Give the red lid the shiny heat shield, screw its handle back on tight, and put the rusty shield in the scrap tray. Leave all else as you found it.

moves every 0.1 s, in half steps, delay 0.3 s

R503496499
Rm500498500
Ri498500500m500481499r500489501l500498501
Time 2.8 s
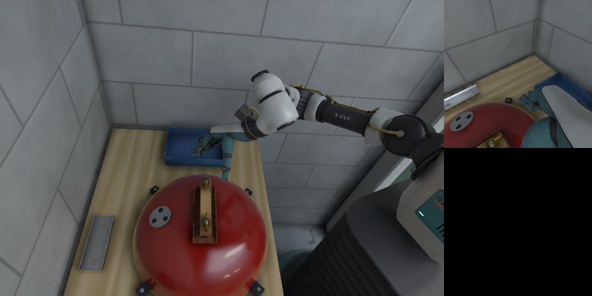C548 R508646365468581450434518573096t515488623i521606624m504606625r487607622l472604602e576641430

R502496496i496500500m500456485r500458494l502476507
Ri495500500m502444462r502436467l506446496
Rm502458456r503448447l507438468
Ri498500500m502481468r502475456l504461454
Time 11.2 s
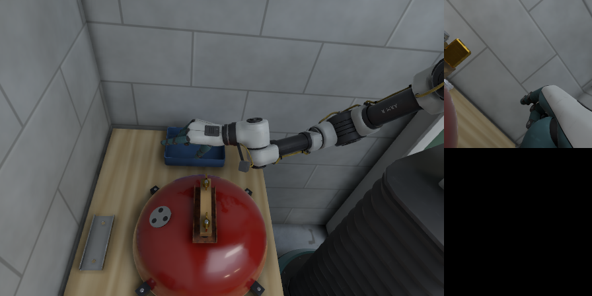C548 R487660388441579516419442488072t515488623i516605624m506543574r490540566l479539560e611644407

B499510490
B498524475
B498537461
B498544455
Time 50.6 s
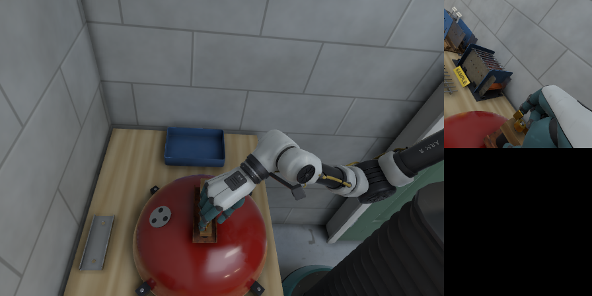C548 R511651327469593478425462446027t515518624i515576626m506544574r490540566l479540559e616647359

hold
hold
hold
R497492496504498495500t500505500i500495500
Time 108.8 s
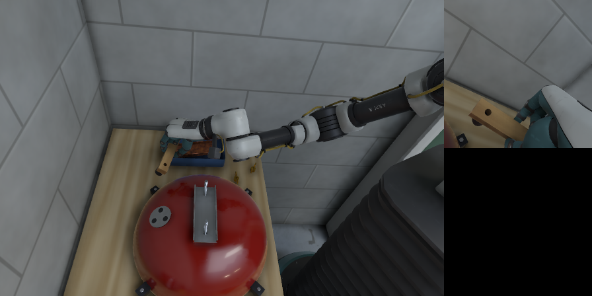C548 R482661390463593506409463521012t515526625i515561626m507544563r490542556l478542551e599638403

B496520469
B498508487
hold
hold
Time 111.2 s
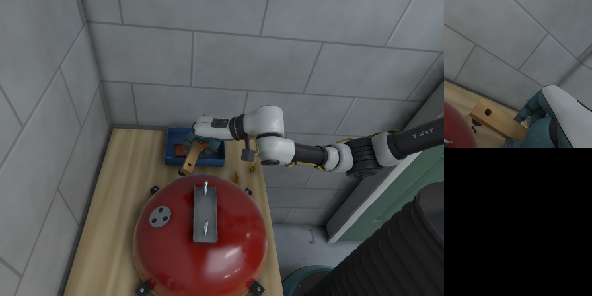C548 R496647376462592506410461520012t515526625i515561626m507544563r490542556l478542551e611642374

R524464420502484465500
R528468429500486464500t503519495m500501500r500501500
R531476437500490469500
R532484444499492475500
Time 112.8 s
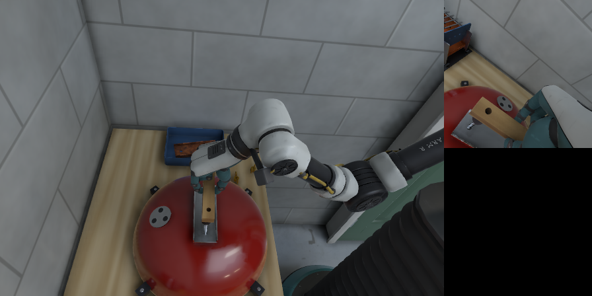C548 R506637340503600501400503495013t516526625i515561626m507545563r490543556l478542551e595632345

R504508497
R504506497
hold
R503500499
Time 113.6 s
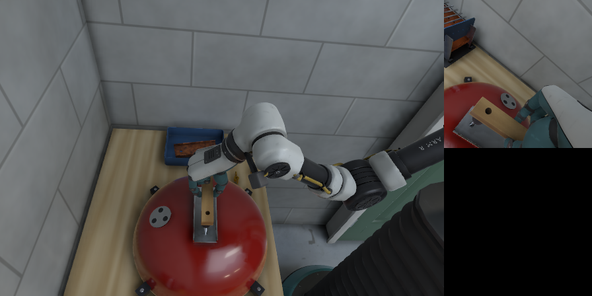C548 R506641340506600501400506494013t516526625i515561626m507545563r490543556l478542551e595631345

hold
R505494498
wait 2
Rt501519494
hold
R503498499
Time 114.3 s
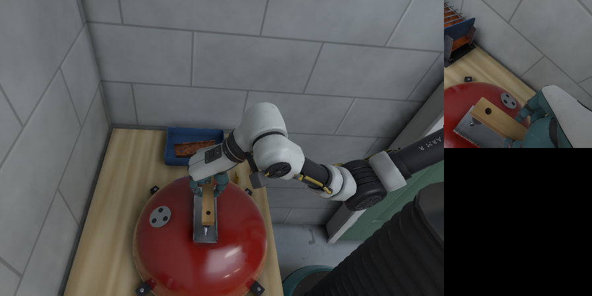C548 R506641340506600501400506494013t516526625i515561626m507545563r490543556l478542551e595632345

R503512499
R503532499
R503548499
R504558497501500498500
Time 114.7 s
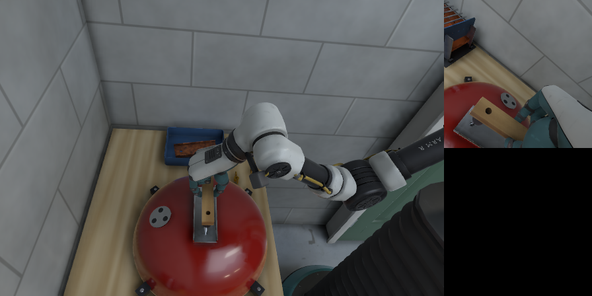C548 R506641340506600501400506494012t516526624i515561626m507545563r490543556l478542551e595632345

R503562499
R499540497
R503520499t501515496i502491496
hold
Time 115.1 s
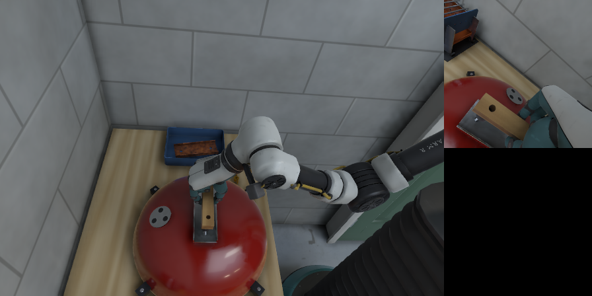C548 R506651340507600501400507494003t516531623i517554624m507545563r490543556l478542551e598634346

hold
hold
hold
R502496496
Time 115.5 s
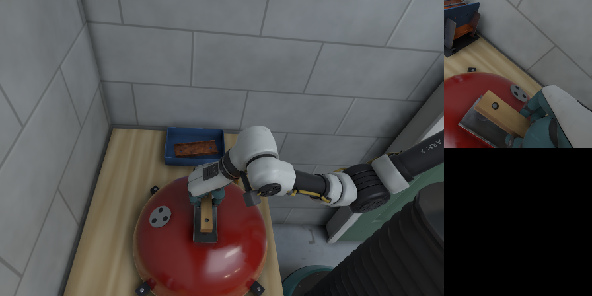C548 R506656341507600501400507494003t516531623i517553623m507546563r490543556l478542551e600636346

R502500496505500498500
R502504496506500496500
R502508496
R501508498
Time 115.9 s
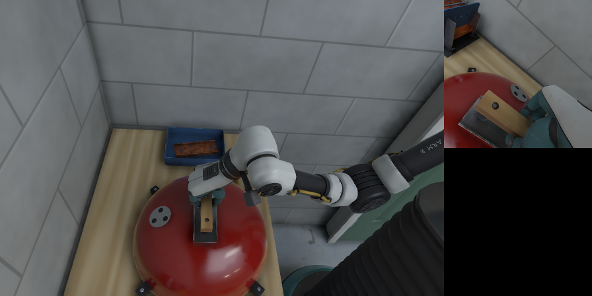C548 R506656341507600501400507494003t516531623i517553623m507546563r490543556l478542551e600636346

R503510499
R503510499
R503508499
R501508498t501515495i500492497
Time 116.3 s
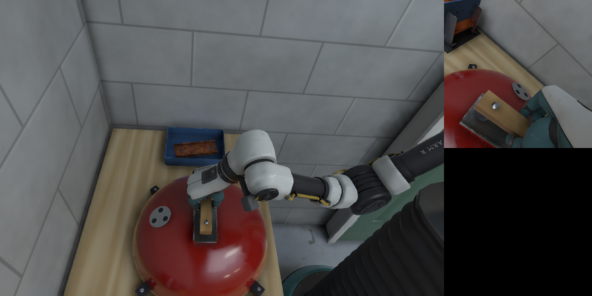C548 R506658341508600504401509494003t516531623i517553623m507546563r490543556l478542551e600636345

hold
R504500497
hold
hold
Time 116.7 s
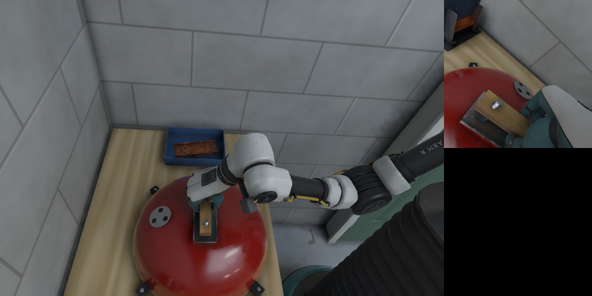C548 R506660341508600504401509494003t516531623i517553623m507546563r490543556l478542551e601636346

Rt501509498i501495499
R503498499t500502500i500499500
R503496499t500498500i500501500
R503494499t500497500i500503500
Rt500493500i499511500m500500502r500499501l500499501
R501492498t500488500i499518500m500500503r500500503l500499504
R503490499t499491500i499515501m500499507r500499504l500499503
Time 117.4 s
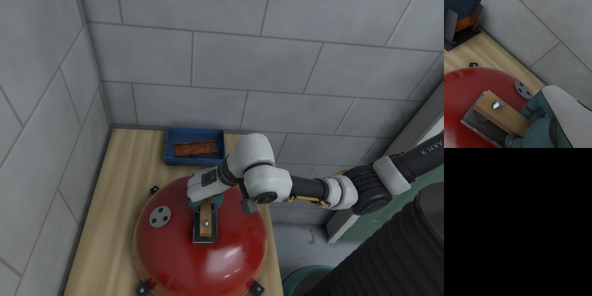C548 R506660340508600504401509494006t516529624i516555624m507546563r490543556l478542551e601636345

R503490499t499497500m500497506r500498507l501498505
R503492499t499500501i499506502m499499507l501500503
R501488498i499505501m499500505r500499504l500501503
R501468498i499506501r500500502l500500502
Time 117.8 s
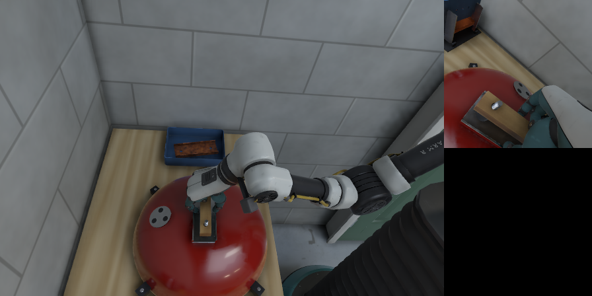C548 R506659340508600504401509494023t516519624i516570624m507545568r490542559l478540554e600636345

R502446501m500500502r500500502l501499502
R511422510499502511500i499500500l501499502
R522414524498506521500i500498500
R539434548497510530500i500497500
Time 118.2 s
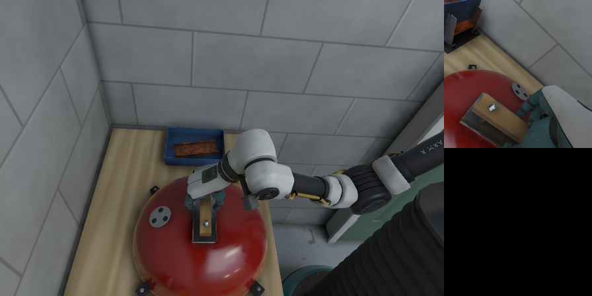C548 R506656340508600504401509494025t515520625i515575626m506544574r490540565l478540558e600636345

R550462567497512534500
R554494576496514536500
R557512579498514537500
R559530580499516533500
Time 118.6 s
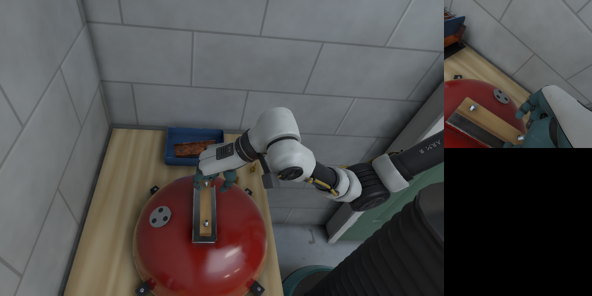C548 R510642347493600502400493499024t515520625i515574626m506543574r490540566l479539560e602638349

R560538583498518530500
R560544583499520524500
R559548585499520515500
R556552581500522504500
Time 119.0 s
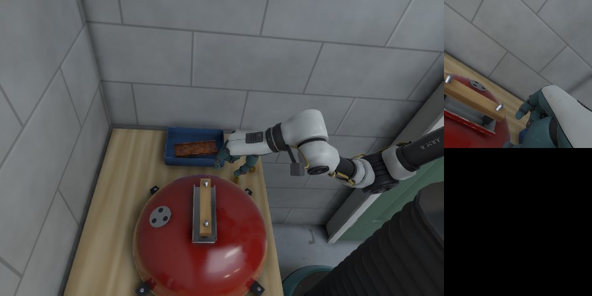C548 R521645363470595503405470509024t515520625i515574626m506543574r490540566l479539560e622648367

R552554581500522496500
R548558579500522487500
R546558578498522481500
R546562578495522478500
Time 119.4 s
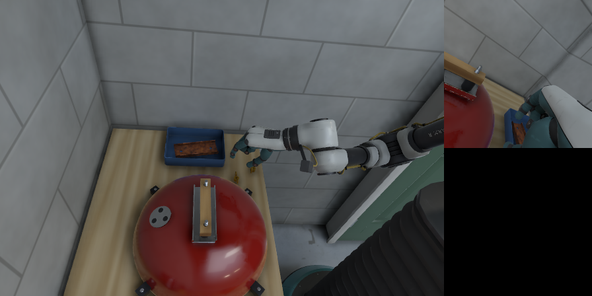C548 R532655380463592507410462522024t515520625i515574626m506543574r490540566l479539560e643646390

R544564578494520477500
R542566574494516477500
R538566568494514481500
R531560551495512487500
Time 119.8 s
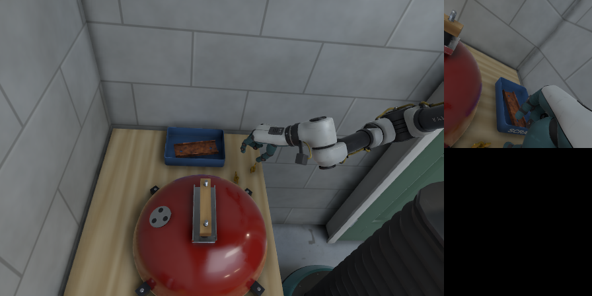C548 R542667395475596510410474536024t515520625i515574626m506543574r490540566l479539560e651636407

R524554538495510491500
R514544520
R506534510499502497500
R502520501
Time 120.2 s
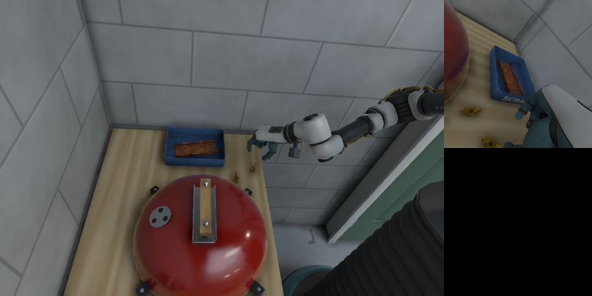C548 R550681408488599507412486545024t515520625i515574626m506543574r490540566l479539560e654625418

hold
hold
hold
hold
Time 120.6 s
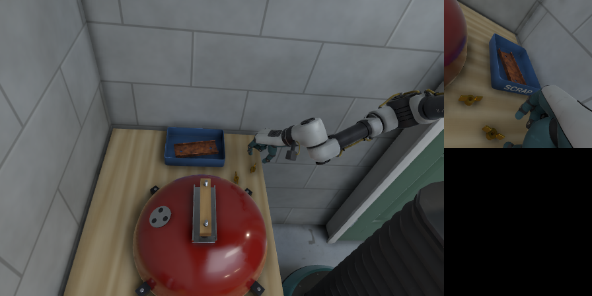C548 R551687410489599506412488547024t515520625i515574626m506543574r490540566l479539560e655628416

hold
R497498496
hold
R496498498
hold
R499498497
hold
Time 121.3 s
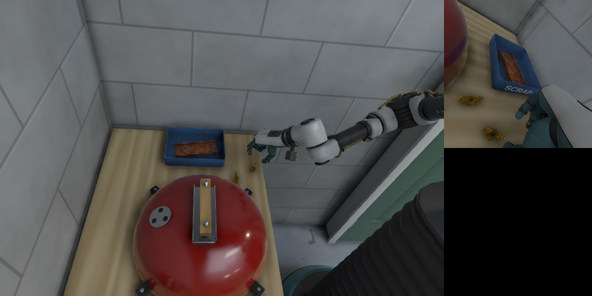C548 R551687410489599506412488547024t515520625i515574626m506543574r490540566l479539560e655628415

R500508496t500506500i500493500
R500524496500498500500
R500536496500496500500t500506500i500493500
R500538496t500505500i500493500
R499532497t500505500i501493500
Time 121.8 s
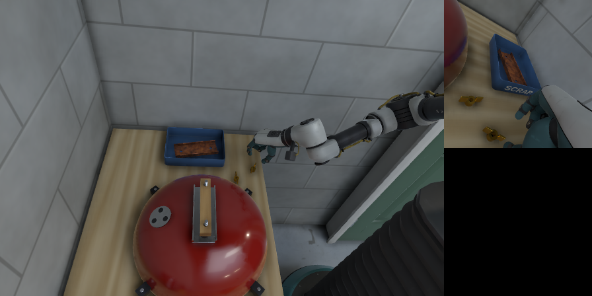C548 R551688410489599506412488547022t515521625i515573626m506543574r490540566l479539560e655629415

R499524497t500505500i501492500
R499514497t500505500i501492500
Rt500505500i501493500
Rt500506499i501492499
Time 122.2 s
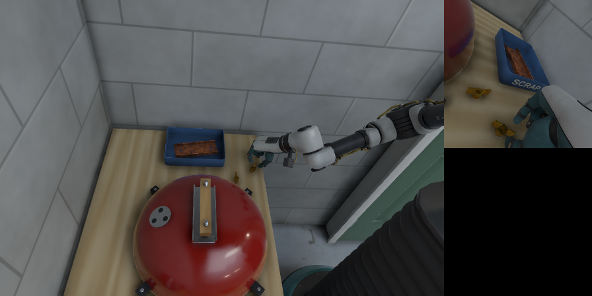C548 R551695410489599506412488545010t515528625i515563626m506543574r490540566l479539560e656634409

Rt500506500
Rt500505500
Rt500501499
Rt501505498i501493498m500500499r500500499l500500499
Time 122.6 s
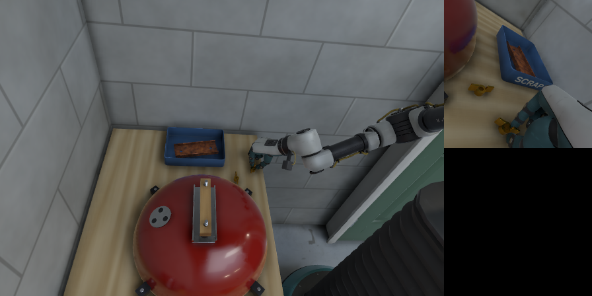C548 R551697409489599506412488545000t515534625i517554626m506543574r490540566l479539560e656636407

Rt501509497i502488496m500500497r500500497l500500497
Rt501511496i502488495
Rt501512496i502488495m500500497r500500497
Rm500500497r500500497l501501498
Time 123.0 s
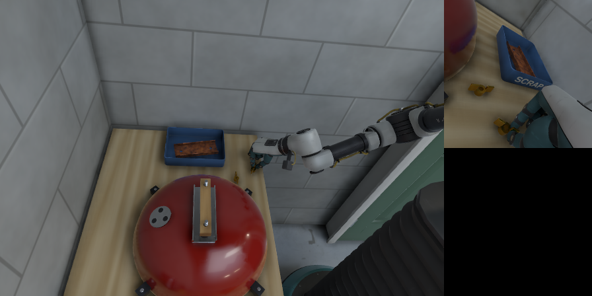C548 R551697409489599506412488545000t515536624i517552626m506543574r490540566l479539559e656636407

Rm500500497l501501498
R498486495m500500497r500500497l501501498
R495464491500498500500m500500497r500500497l500500498
R486442480502494505500
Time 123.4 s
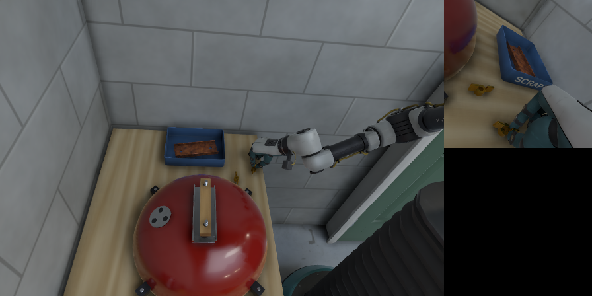C548 R551697410489599506412488545000t515537624i518551625m506544570r490540562l479540556e656636407

R470426461507486512500m500500497r500501497l500500498
R458420444511482519500
R450418433511478523500
R449420431511474523500t502512496m500501498r499501499l500501499
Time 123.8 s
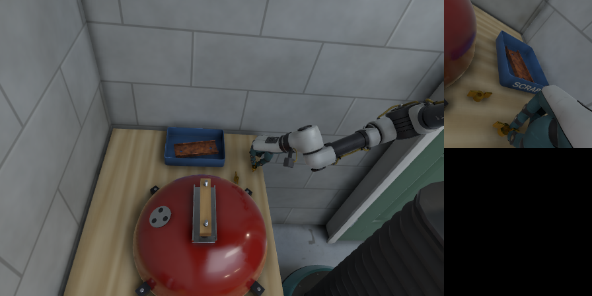C548 R550692408488599506411486544000t515537624i518551625m506544567r491540559l479540554e656633410

R449422431511472523500
R447422431511470519500
R447424431507468512500r500501499l500501499
R445426431505468503500
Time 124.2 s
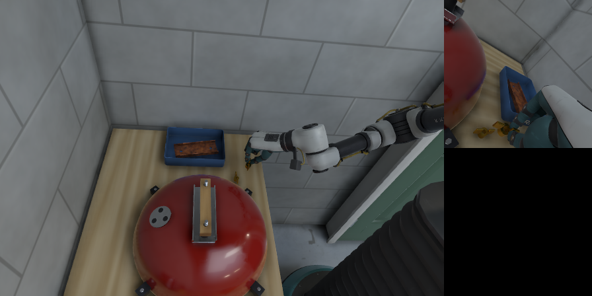C548 R540676397473596510409471529000t515537624i518551625m506544564r490541557l479541552e653637406

R444426432503468495500
R440426431500470487500
R439426430499470479500
R440428428499472475500
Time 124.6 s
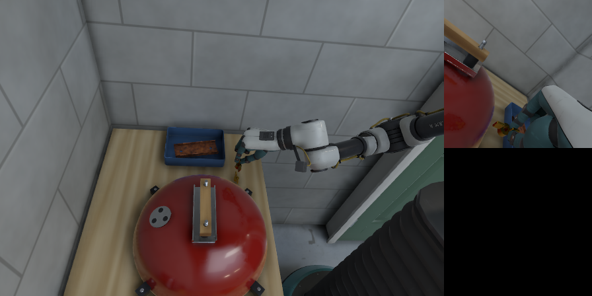C548 R529661384463592509408462508000t515537624i518551625m506545563r490542556l478542551e645641399

R440432428498474472500
R444444432496478476500
R451458440498484481500t503512496i501489496r500501500
R466482456499490488500
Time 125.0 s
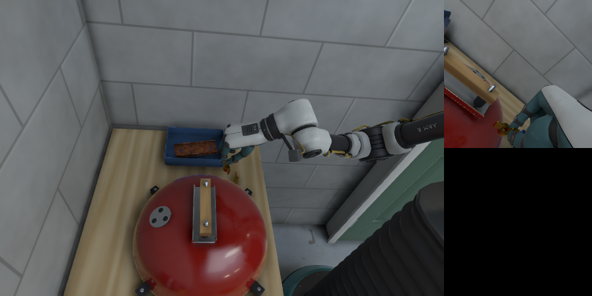C548 R517648370473596502404474489000t515537624i518551625m506545563r490542556l478542551e623642388

R482504473498494495500
R495514488499496497500
R500508496
hold
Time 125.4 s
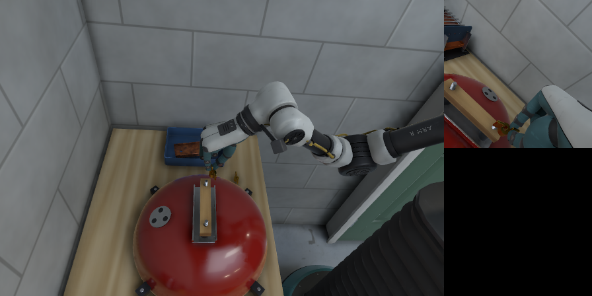C548 R507640359487599498403487478000t515537624i517551626m506545563r490543556l478542551e604637373

hold
hold
hold
hold
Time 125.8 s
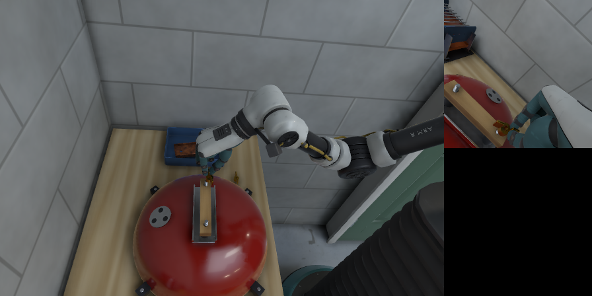C548 R506643357489599497404488476000t515537624i517551626m506545563r490543556l478542551e603637371

R504496500
hold
R504496500
hold
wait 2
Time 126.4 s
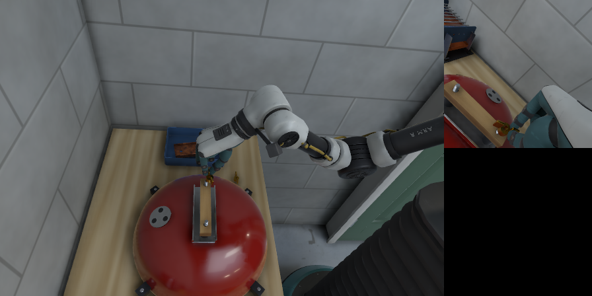C548 R506643357489599497404488476000t515537624i517551626m506545563r490543556l478542551e603637371

R501498498
R496500498497500501500
R495502497
R494504499
R496506500
R497506501
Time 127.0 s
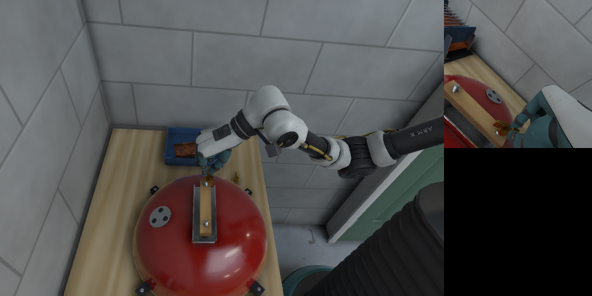C548 R506643357488599496404488476000t515537624i517551626m506545563r490543556l478542551e603637372

R501506498
R503508499
R504508497
R503508499
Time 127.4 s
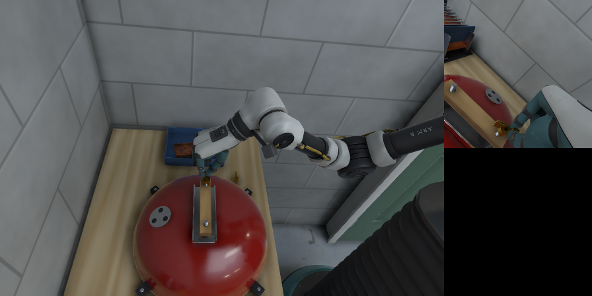C548 R504645358488599496404488476000t515537624i517551626m506545563r490543556l478542551e603637372

R504508497
R503504499
hold
hold
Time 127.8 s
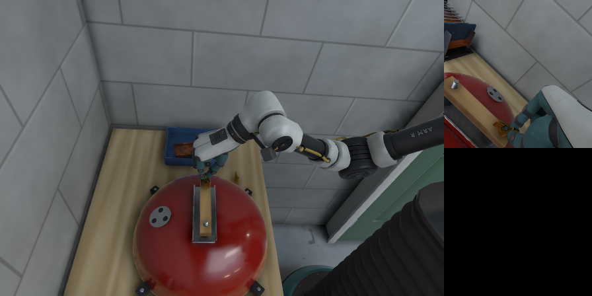C548 R505647358488599496404488476000t515537624i517551626m506545563r490543556l478542551e604638371

R505500498498500504500t502506498i501493498
R507502499498500508500t500501500i500499500
R509504500498502513500t500498500i500502500
R511506501497502514500t500495500i499503500
R513506502497500514500t500490500i498514500m500499502r500499502l500499501
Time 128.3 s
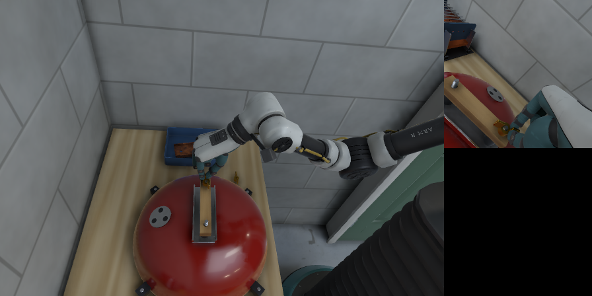C548 R505648358487599496404487476000t515537624i517551626m506545563r490543556l478542551e605638372

R513504502497500516500t500479500i498525499m500498504r500498504l500498504
R513502502497500516500t500485500i499525497m500499507r500497505l501498506
R513502502496500518500t500491500i500512498m500501505r500499506l500499504
R511502501496500518500i500501500m500500506
